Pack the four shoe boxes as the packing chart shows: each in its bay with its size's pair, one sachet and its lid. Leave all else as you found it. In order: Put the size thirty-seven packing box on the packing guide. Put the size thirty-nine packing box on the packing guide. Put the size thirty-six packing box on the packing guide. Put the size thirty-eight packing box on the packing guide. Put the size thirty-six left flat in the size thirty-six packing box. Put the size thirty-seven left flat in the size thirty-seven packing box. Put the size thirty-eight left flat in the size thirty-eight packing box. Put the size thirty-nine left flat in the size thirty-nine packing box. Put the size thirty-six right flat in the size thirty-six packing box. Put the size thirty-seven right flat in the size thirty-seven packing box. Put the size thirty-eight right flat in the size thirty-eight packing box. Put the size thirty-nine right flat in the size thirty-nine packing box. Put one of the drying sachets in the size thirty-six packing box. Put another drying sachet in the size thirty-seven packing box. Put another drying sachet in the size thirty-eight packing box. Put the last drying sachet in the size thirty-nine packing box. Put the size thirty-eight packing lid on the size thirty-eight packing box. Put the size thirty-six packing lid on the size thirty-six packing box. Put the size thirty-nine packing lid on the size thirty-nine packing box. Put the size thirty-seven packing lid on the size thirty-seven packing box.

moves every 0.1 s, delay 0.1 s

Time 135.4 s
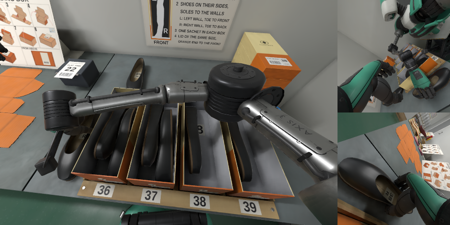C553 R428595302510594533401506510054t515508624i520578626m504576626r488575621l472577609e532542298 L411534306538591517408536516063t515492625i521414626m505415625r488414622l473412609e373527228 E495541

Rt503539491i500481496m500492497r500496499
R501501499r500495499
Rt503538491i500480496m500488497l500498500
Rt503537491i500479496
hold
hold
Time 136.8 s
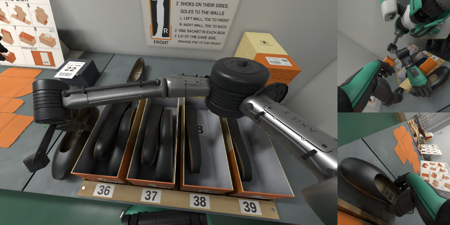C553 R429587301510594533401507510049t516512624i521578625m504576625r487574621l472573609e532538298 L411534306538591517408536516063t515492625i521414626m505415625r488414622l473412609e373527228 E495541

R512446505502500501500e512455504
R525455510503501501500e526461506
R526469510503501501500
R515486505
Rt501537490m500489497
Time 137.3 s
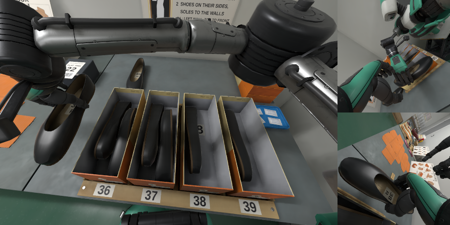C553 R437562305508593537401504511049t516512624i521578625m504576625r487574621l472573609e540520301 L411534306538591517408536516063t515492625i521414626m505415625r488414622l473412609e373527228 E495541

hold
hold
hold
hold
Rt500537490
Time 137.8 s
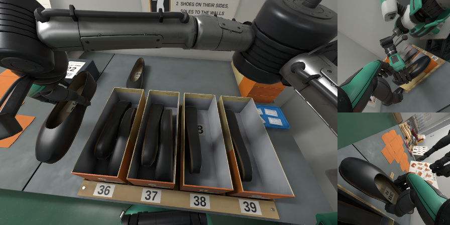C553 R438562305508593537401505511049t516512624i521578625m504576625r487574621l472573609e541520301 L411534306538591517408536516063t515492625i521414626m505415625r488414622l473412609e373527228 E495541

hold
hold
R526493509503501501500 L502499500
R551486519507502502500 L505499501498498499500
R562483524509503503500e564494501 L516500503494493498500
R562484524509502503500e564495495 L526501506489488497500
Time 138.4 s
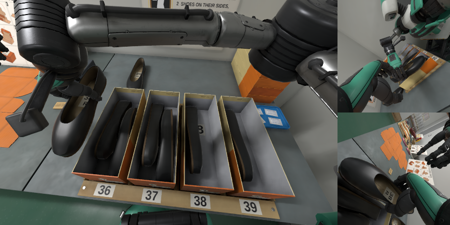C553 R448559310508591542401502513049t515513624i521578625m504576625r487575621l472573609e553519302 L412534306539591516408537515063t515492625i521414626m505415625r488414622l473412609e373527228 E495541

R561485524508502502500t499537490m501489497r501495499e564497489 L537502509484482496500
R561485524508503502500 L545503513479477494500
R561484524509503502500 L549503514478474493500
R562485524509503502500 L551504513477474494500
R561485524508502502500 L552504513477474494500
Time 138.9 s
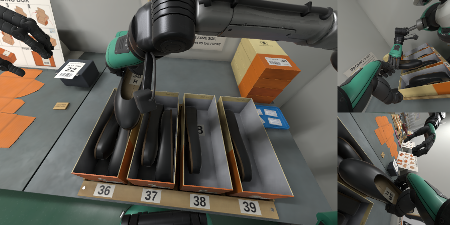C553 R480551324505583556402494517049t514512624i521578626m504576625r488575621l472573609e587519296 L432535311543590501414542470063t515492625i521414626m505415625r488414622l473412609e373528229 E495541

R560485524508502502500e552504461 L552504514478473493500
R560485524508503502500e547504457 L551503513478473493500e502497515
R560484523509503502500e541506455 L551503513478474493500
R560485523508503502500t502537491e536507454 L550503513478473493500
R560485524508502503500e528505455 L550504513477473493500
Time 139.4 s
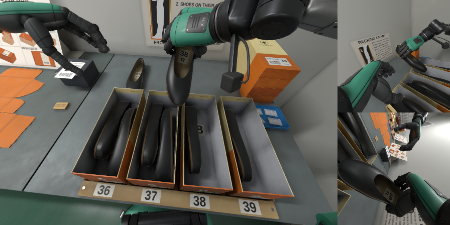C553 R513542338504572569403486520049t514512624i521578626m504576625r488575621l472573609e614523274 L460537318557582488446525420063t515492625i521414626m505415625r488414622l473412609e374527237 E495541

R557486523508502503500 L549503512477473493500
R553487521508503502500 L547501512478473494500
R540490516506502501500 L546501511478473494500
R526493511504501501500 L545501512478473494500
R512496505 L545501512477473494500e531481541
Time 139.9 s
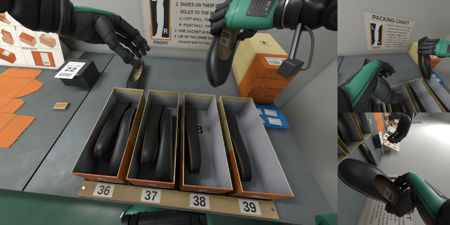C553 R541535350503562578404479521049t514512624i521577626m504576625r488575621l472573609e625526254 L486538325573568487492489401063t515492625i521414626m505415625r488414622l473412609e382522256 E495541

L545500511477474494500e535480539
R500499500 L545500511478474494500e542481538
L545501510478474494500e544483534
L543504508481478494500
L539506506486483496500
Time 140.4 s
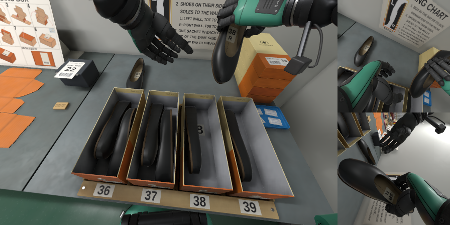C553 R544534352503561579405478521049t514512624i521577626m504576625r488575621l472573609e626526253 L511538331584555498533448422063t515492625i521414626m505415625r488414622l473412609e402513277 E495541

L529507504492490498500
L518506502496495499500
L508504501
hold
R500499499
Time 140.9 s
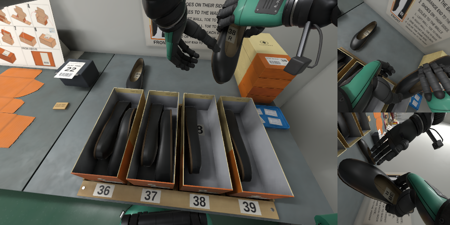C553 R544534352503561579405478521049t514512624i521577626m504576625r488575621l472573609e625526253 L525542334585552505543435437063t515492625i521414626m505415625r488414622l473412609e416511285 E495541

hold
hold
Rt503537491m500489498r500495499
R499499499 L499499499
hold
hold
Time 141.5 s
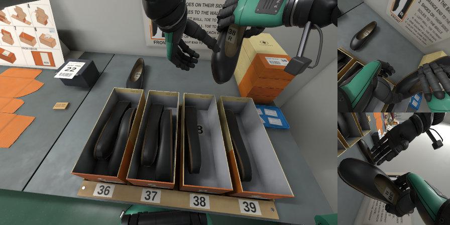C553 R544534351503561579405478521049t515512624i521578626m504576626r488575621l472573609e626526252 L525541334585552505543435437063t515492625i521414626m505415625r488414622l473412609e416511285 E495541

R499499500
hold
hold
L504505499501501499500t500495500i500504500m499505500r500505500l500506500
L510510498502502498500
L519513496502503498500m500505500l500506500e510503505
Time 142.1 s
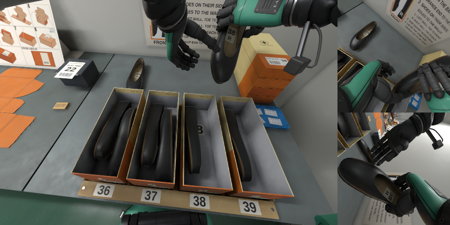C553 R544534352503561579405478521049t515512624i521578626m504576626r488575621l472573609e625526253 L525542334586551505542435436062t515491625i521414626m504415625r488414622l473413609e416512285 E495541

L525511494502502498500t500496500i500504500m500505500r500505500l500506500
L524508494t500496500i500504500m500505500r500505500l500506500
L518505495t500496500i500505500m500505500r500505500l500506500
L509501497t500496500i500505500m500505500r500505500l500506500
Lt500496500i500506500m500505500r500505500l500506500
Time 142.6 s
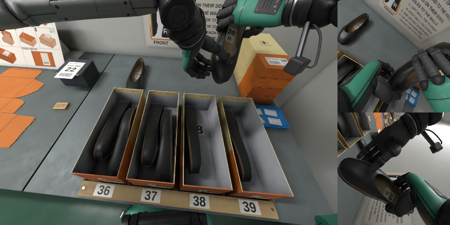C553 R544534352503561579405478521049t515512624i521578626m504576626r488575621l472573609e625526253 L536548331587549504539436434047t515485625i521421626m504424625r488423622l473424609e423513288 E495541

L500499500t500496500i500506500m500505500r500505500l500505500
Lt500496500i500506500m500505500r500505500l500505500
Lt500495500i500507500m500505500r500505500l500505500
Lt500495500i500507500m500506500r500505500
Lt500494499i500504499m500502499r499506500
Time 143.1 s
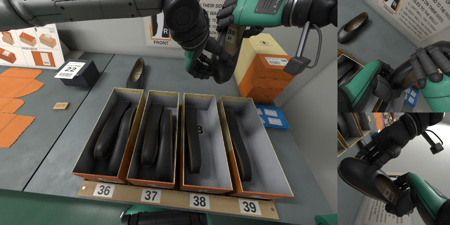C553 R544534352503561579405478521049t515512624i521578626m504576626r488575621l472573609e625526253 L537548331587549504539436434035t515479625i521429626m504430626r488430622l473432609e424513288 E495541

Lt502480495i500510497m500504498
Lt503467489i500515495m500507497r500504499
Lt504464487i499518494m500509497r501506498
Lt504464487i499520494m501511497l499501500
Ll499502500
hold
R500499499500501500500
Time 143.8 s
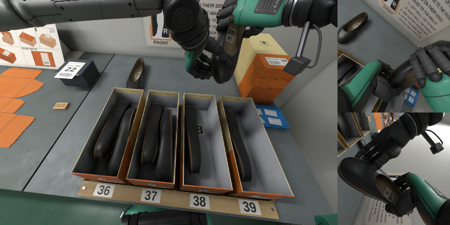C553 R544534352503561579405478520049t515512624i521578626m504576626r488575621l472573609e625526253 L537548331587549504539436433030t515477624i521432626m504432626r488433622l472435609e424513288 E495541

hold
hold
R500499499t501528495i499484497m500492498r500497500
Rt500510499i500495499m500497499r500499500
Rt500499500i500501500m500501500r500501500l500501500
R500498498t500499500l500502500
